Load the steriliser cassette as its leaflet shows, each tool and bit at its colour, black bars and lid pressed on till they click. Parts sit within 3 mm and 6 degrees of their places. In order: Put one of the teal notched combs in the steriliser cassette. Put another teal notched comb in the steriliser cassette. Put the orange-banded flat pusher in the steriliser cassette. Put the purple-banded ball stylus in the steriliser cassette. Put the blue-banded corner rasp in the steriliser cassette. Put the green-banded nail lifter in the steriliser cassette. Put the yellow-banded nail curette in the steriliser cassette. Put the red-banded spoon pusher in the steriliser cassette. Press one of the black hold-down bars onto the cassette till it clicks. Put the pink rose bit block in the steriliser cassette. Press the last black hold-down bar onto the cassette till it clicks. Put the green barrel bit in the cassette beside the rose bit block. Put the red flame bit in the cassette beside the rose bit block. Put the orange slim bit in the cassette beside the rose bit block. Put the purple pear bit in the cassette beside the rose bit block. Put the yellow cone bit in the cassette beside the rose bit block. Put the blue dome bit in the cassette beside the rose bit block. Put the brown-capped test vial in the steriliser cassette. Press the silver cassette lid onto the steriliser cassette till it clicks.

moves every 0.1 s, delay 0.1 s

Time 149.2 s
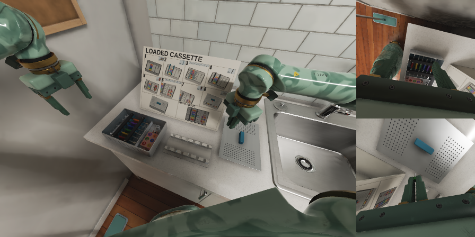C550 R548595317501600500543500410005e616543296 L412571323500600500535500594078e379533261 E487550

R437502490499482501500
R437502493500482501500
R436501496500483501500
R436501499500483501500
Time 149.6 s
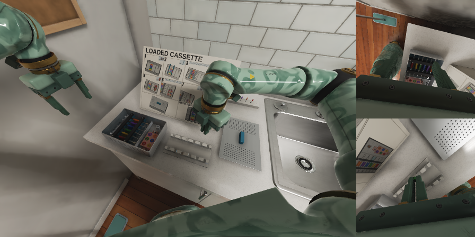C550 R521596312501600500565499424005e593545313 L412571322500600500535500594078e379533261 E487550

R436501500500482501500
R436502500500482501500
R437502500500482501500
R438501500501483501500
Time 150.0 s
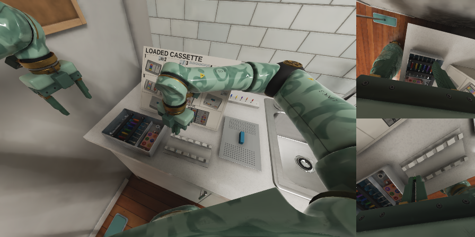C550 R494596312501600499583498444005e565545321 L412571322500600500535500594078e379533261 E487550

R442501500501485501500
R453501500501490501500
R467501500500495502500
R483500500
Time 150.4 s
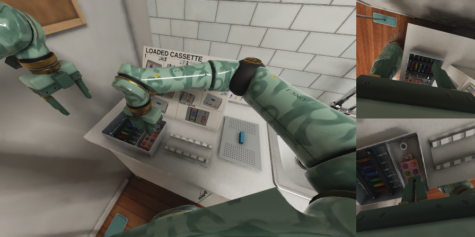C550 R472597312502600500592498462005e541542319 L412571322500600500535500594078e379533261 E487550

hold
R499499499
hold
R500501499
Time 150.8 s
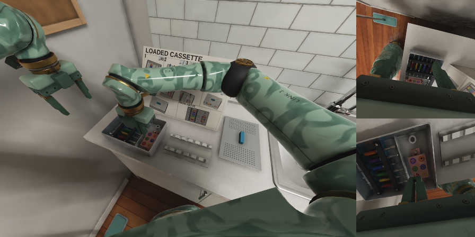C550 R466597312500600499593500464005e538543318 L412571322500600500535500594078e379533261 E487550

R500506499501500499500
R500512498502500499500
R499517498503499499500
R500518499503499499500
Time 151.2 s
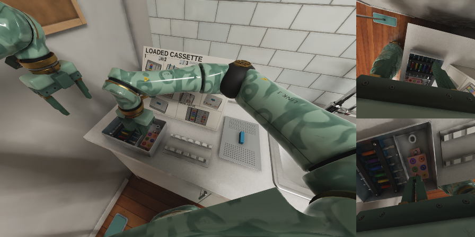C550 R465600311501600501593499464005e537544318 L412571322500600500535500594078e379533261 E487550

R501516499
R500514499
R500511499
R500509498
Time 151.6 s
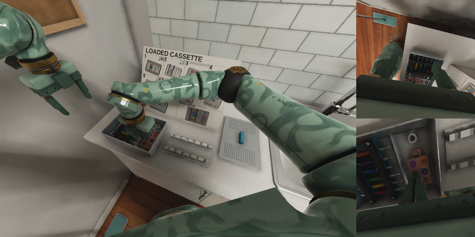C550 R465607312502600504594500465005e536547317 L412571322500600500535500594078e379533261 E487550

R500504498
hold
hold
hold
R500500500500500500500
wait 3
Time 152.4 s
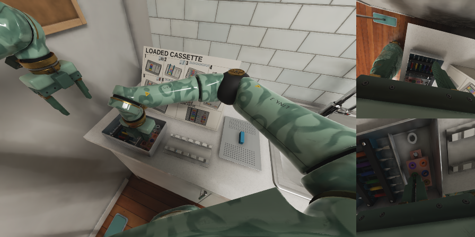C550 R465609312502600504594500465005e536549317 L412571322500600500535500594078e379533261 E487550

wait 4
R500500500500500500510
R500500500500500500508
hold
hold
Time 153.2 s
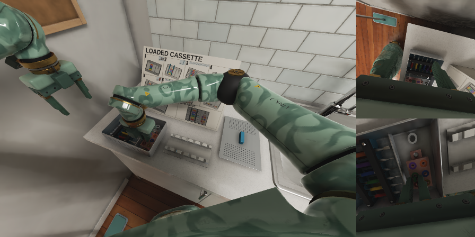C550 R465609312502600504594500465013e536549317 L412571322500600500535500594078e379533261 E487550

R501496499
R501485498499501500500
R506475498499504500500
R525473500500509500500
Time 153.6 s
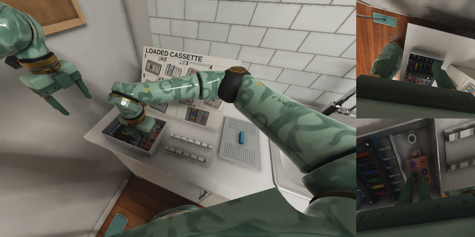C550 R466605311502600503593499463013e537547317 L412571322500600500535500594078e379533261 E487550

R545479503500513500500 L501499499
R557489504499515501500
R561497504499516500500
R562501503499516499500
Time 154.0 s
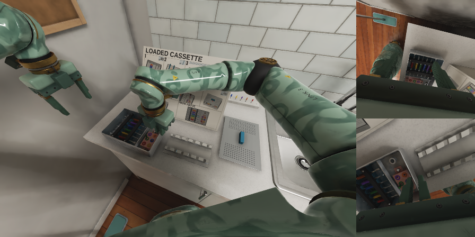C550 R485597313501600503584501446013e553543321 L413571322500600500535500594078e379533261 E487550

R562502502499516499500
R562502503499516499500
R562501503499516500500
R562501503500516500500
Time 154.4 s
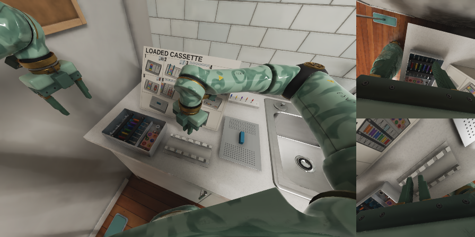C550 R512598315502600502569500427013e580545318 L413571322500600500535500594078e379533261 E487550

R563502503500516499500
R563502503499516499500
R562501503499516499500
R562501503499516499500
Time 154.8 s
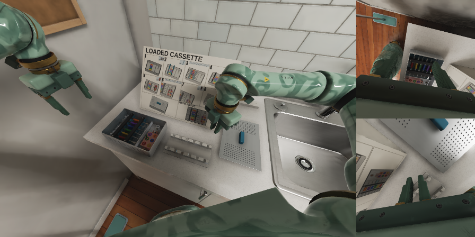C550 R539598317501600501550500413013e606545305 L413571322500600500535500594078e379533261 E487550

R562501503499516499500
R562501503500515500500
R563501503500516500500
R563501503500516499500
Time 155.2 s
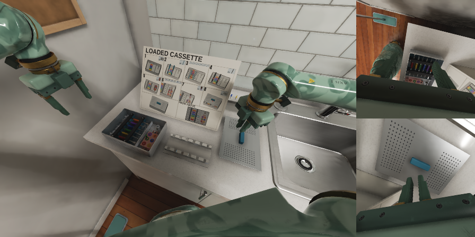C550 R565599319501600500528500404013e626542284 L413571322500600500535500594078e379533261 E487550

R560501508500516499500
R553501521500516499500
R545502535500516500500
R533502547500515500500
